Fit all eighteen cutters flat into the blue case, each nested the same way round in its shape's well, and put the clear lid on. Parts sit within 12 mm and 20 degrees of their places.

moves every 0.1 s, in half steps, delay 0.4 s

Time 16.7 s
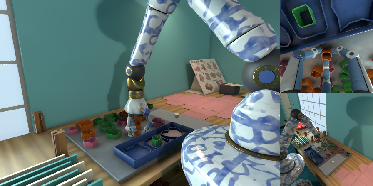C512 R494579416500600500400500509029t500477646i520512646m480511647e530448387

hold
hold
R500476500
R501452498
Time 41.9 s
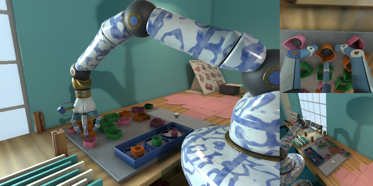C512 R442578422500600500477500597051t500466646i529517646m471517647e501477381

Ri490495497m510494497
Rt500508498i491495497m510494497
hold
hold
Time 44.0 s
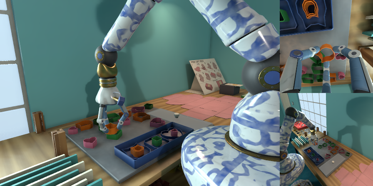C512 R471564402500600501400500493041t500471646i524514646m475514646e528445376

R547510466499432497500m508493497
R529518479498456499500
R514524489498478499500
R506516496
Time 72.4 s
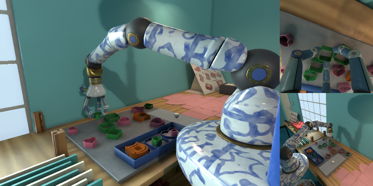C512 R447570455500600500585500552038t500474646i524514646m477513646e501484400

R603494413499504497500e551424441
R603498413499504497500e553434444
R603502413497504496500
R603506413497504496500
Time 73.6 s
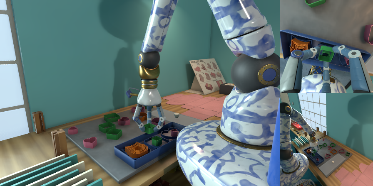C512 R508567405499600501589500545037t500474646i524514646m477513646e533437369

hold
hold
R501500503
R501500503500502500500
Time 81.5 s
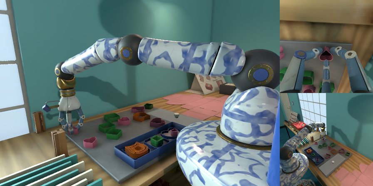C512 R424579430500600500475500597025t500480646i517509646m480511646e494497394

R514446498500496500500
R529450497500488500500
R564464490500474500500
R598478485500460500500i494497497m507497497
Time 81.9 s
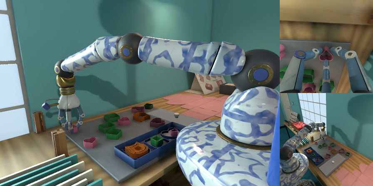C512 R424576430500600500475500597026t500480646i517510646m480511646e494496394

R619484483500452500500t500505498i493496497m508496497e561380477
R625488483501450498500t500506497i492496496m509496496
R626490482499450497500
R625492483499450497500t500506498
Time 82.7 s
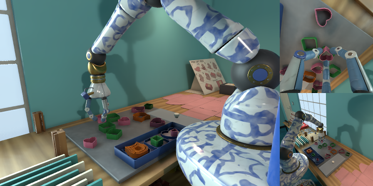C512 R460565425499600500432499573025t500480645i517510646m481511646e513456388

R625506483499450497500
R624508485499450497500
R624510485499450497500
R624512485499450497500
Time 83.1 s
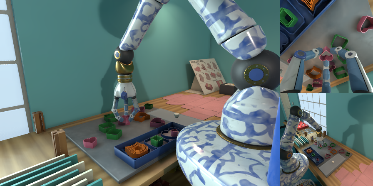C512 R486564422499600500409499542025t500480646i517509646m481511646e530443387

R613512486499454497500
R592510487499462497500
R563516492499474497500
R535524498501486498500i491498497m508495496
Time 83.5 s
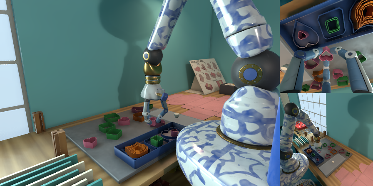C512 R510566419499600500401499511025t500480646i517509646m481511646e545436386

R513520500501494498500
R504508500
hold
hold
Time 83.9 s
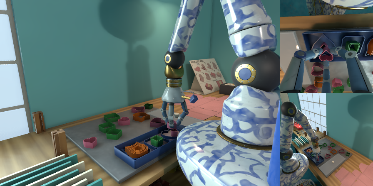C512 R530569416499600500402499482025t500480646i517509646m481511646e554433386

hold
hold
R502500501500498500500
R504500502
R504500502500498500500
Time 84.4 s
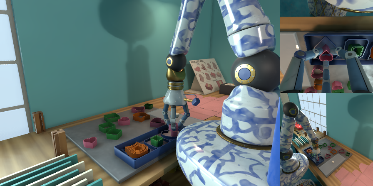C512 R531571416500600500402500481025t500480645i516510646m480511646e553434388

R502502501
R500508500
R500516500
R500516500
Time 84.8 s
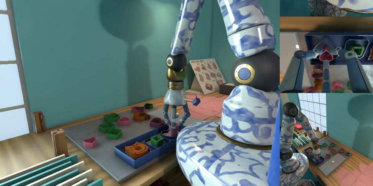C512 R532571417500600500402500480025t500480645i516510646m480511646e553434388

R500512500
R500512500
R501512498
R500510500
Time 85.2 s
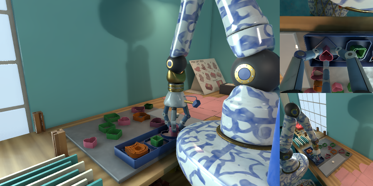C512 R532574417500600500402500479025t500480645i516510646m480511646e552435390

R500506500
hold
hold
hold
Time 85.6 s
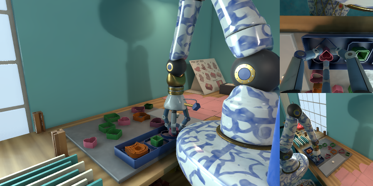C512 R532576416500600500402500479025t500480645i516510646m480511646e550437393

R500500500t500502499i496498498m505498498
Rt500500501i499500500m501500500
Rt500499500i501501500m499500500
Rt500499500i501501500m499501500
Rt500498500i502501500m498501500
Rt500497500i502502500m498501500
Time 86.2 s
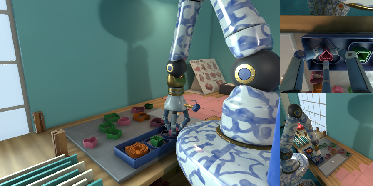C512 R532577417500600500402500479025t500480646i516510646m480511646e550437394

Rt500492500i508505500m493504500
Rt500492500i508504500m495504500
Rm497502500
Rt500494501i504502500
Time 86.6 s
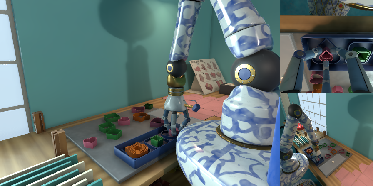C512 R532577417500600500402500479029t500479646i518511646m478512646e549437394

R501488498t500494501i504502501
R501466498t500493502
R494456499t500498501
R483462498t500501500
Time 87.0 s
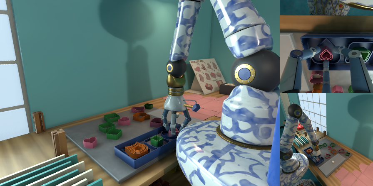C512 R532577417500600500402500479042t500473645i524514646m473515646e549437394

R452474493500504500500i500499500
R408480486500508500500
R378482480500508500500
R371486479498508499500
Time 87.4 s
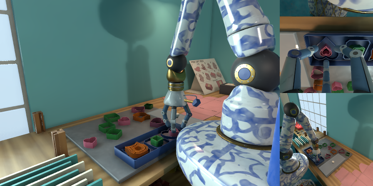C512 R531571416500600500402500479049t500466647i528516647m473515646e553434388

R374490478499510502500
R376496479499510502500
R376500479499508502500
R376504479499508502500
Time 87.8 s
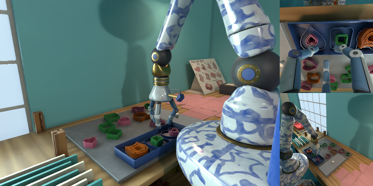C512 R514566414500600501401500484047t500468647i528515647m473515646e548434384

R376508479501508503500
R375512481501508503500
R384514481501508503500
R403514484501508503500
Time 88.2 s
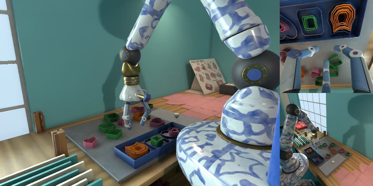C512 R488565409501600500400501490047t500468647i528515647m473515646e534440385

R431514489
R460518495
R482516500499502502500
hold
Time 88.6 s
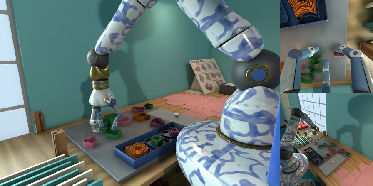C512 R464567405501600500400501496047t500468647i528515647m473515646e519450384

hold
hold
R500500500
R500504500
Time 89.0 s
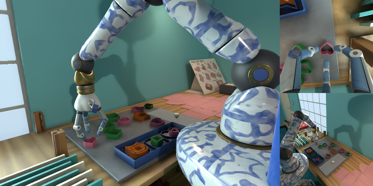C512 R451570402501600500400501499047t500468647i528515647m473515646e512456384

R500518500
R498532499
R498536499
R500530500
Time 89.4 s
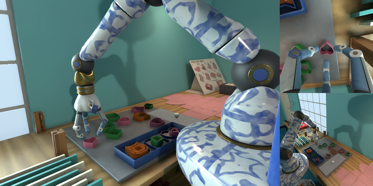C512 R451571402500600500400500500047t500468647i528515647m473515646e512456385

R502516501
R500504500
hold
hold
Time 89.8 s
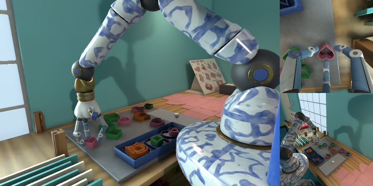C512 R451577402501600500400501500047t500468647i528515647m473515646e510459385

Rt500505500i495498500m504498500
hold
Rt500505500
Rt500505500i496498500m504498500
hold
Rt500502499i496498499m503498499
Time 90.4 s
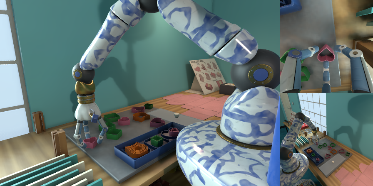C512 R451578402500600500400500500047t500468647i528515647m473515646e509460386

Rt500505498i492496497m507496497
Rt500507497i490494496m509495496
Ri491495496
hold
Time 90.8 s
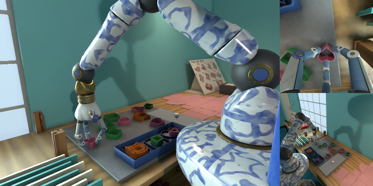C512 R451578402500600500400500500036t500475647i522513647m477513646e509460386

hold
R500476500i492496497
R502454501e518474487
R513444502
R531450505500498500500
R571462514500494500500
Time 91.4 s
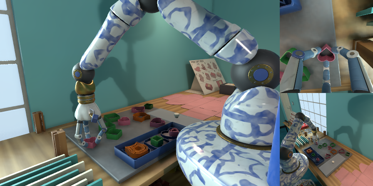C512 R451578402501600500400501500033t500476646i521512646m478513646e509460386

R611476521500492500500
R628484523500492500500
R629488521499492497500
R625494519499490497500
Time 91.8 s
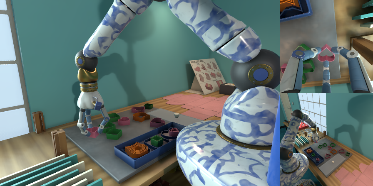C512 R454568403500600500400500499033t500476646i521512646m478513646e514453383

R624498521499490497500
R624502521499492497500
R624506521499492497500
R624510521501492498500
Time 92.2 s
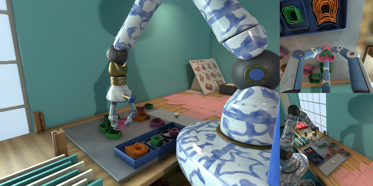C512 R482564408499600500400499492033t500476646i521512646m478513646e531441384

R621514522501492498500
R607514519499492497500
R587514515499494497500
R554520510m508494497
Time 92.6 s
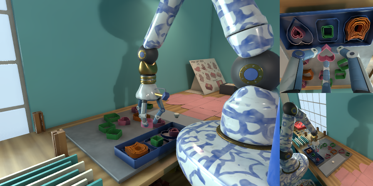C512 R508564413499600500401499485033t500476646i521512646m478513646e545435384

R527524505
R510516503
hold
hold
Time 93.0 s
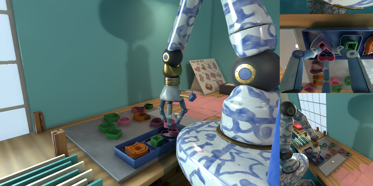C512 R529568416499600500402499481033t500476646i521512646m478513646e554433385

R500500500
hold
R502502501500498500500
R501504503500496500500
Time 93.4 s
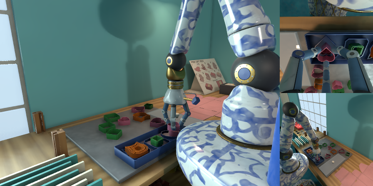C512 R532570417500600500402500480033t500476646i520512646m477512646e553434388

R499510502
R500516500
R500516500
R500514500
R501512498
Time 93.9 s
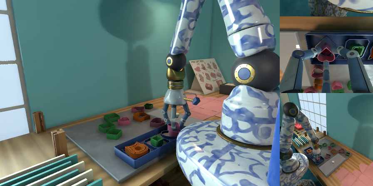C512 R532571417500600500402500479033t500476646i520512646m477512646e553434389

R501512498500502500500
R500508500
R500506500
R500504500
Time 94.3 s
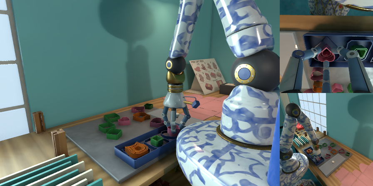C512 R532574417500600500402500479033t500476646i520512646m477512646e551436392

hold
hold
hold
Rt500503499i496498498m505497498
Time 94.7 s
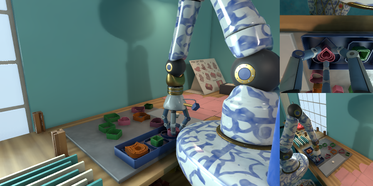C512 R532576417500600500402500480033t500476646i520512646m477512646e550437393

Rt500501500i499500500m501500500
Rt500499500i501501500m499500500
Rt500498500i501501500m499501500
Rt500498500i502501500m498501500
Rt500497500i502501500m498501500
Rt500492500i508504500m493504500
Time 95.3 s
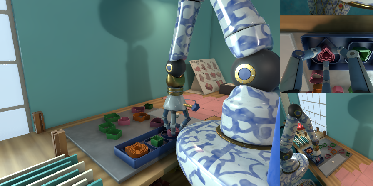C512 R532576417500600500402500480035t500475646i521512646m477513646e549437394

Rt500492500m495503500
Rt500491501i506504500m496503500
Rt500494501i505503501
Rt500498500i505503501m497502501
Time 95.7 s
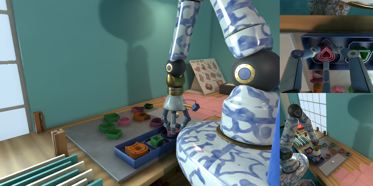C512 R532576417500600500402500480040t500473646i523514646m474514646e549437394

Rt500501500
R500488500i505503501m497502501
R500466500i504502501m497503501
R496456503i500499500m499501500
R486464509500498500500i498499500
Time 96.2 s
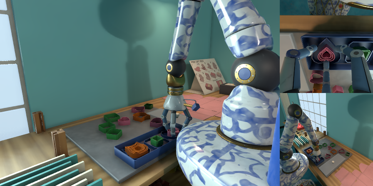C512 R532576417500600500402500480053t500463647i529517646m471516646e550437394

R460476529500492500500m501499500
R426480552500486500500
R405484566500482500500
R401488570500482500500
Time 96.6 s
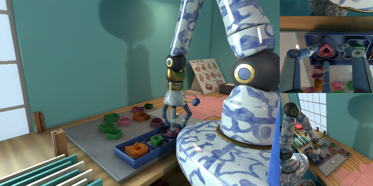C512 R531570417500600500402500480057t500465647i533519647m468519647e553434388

R404494570500484500500
R404500570502484501500
R403504567501482503500e447546542
R403510567501482503500
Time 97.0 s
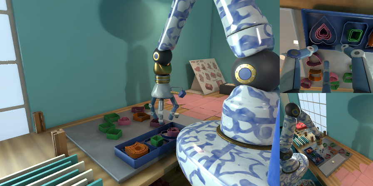C512 R518566426500600500404500471055t500465647i531518647m469518647e549436391

R412512563502484501500
R424514556502486501500
R446514540503490504500
R470518523503494504500
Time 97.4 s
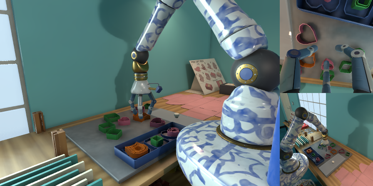C512 R499565439501600499408501461055t500465647i531518647m469518647e539445401

R488516510
hold
hold
R500500500500500500500
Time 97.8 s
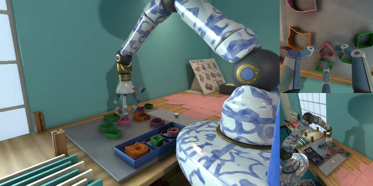C512 R482568451501600499413501451055t500465647i531518647m469518647e529456409

R500500500
hold
R500508500
R500524500
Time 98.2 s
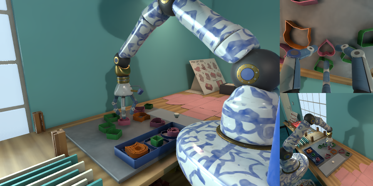C512 R479571453500600500414500449055t500465647i531518647m469518647e528458410

R500534500500502500500
R500534500
R502524501
R500510500
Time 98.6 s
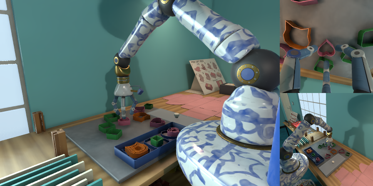C512 R479571453500600500414500449055t500465647i531518647m469518647e528459411

R500502500
hold
hold
Rt500505500i495497500m505497500
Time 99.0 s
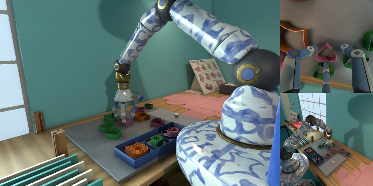C512 R479578453500600500413500450055t500465647i531518647m469518647e526462413

hold
Rt500505500i495497500m505497500
Rt500501499i498499499m502499499
Rt500505499i494496498m506496498
Rt500508497i490494496m510494496
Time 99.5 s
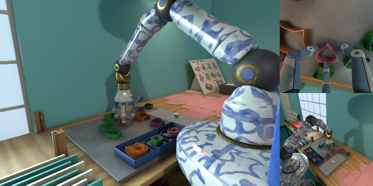C512 R479578453500600500413500450053t500466647i530518647m470517647e526462413

Rt500508498
Rm510494497
hold
hold
